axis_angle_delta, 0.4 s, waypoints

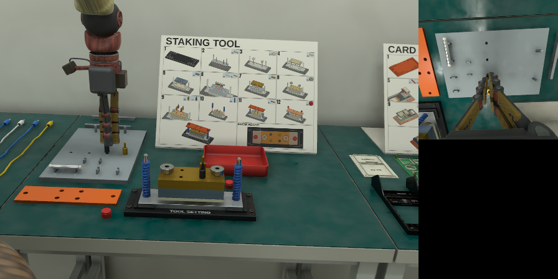R 741 107 853, 0 0 -100, 97 22 0, 3. Camera -103 -322 1246, 90 20 -39, 23 -97 4

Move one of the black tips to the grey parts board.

position: 0.0 0.0 -0.5; rotation: 0.17 -0.14 0.97 0.5; gripper: 1.8
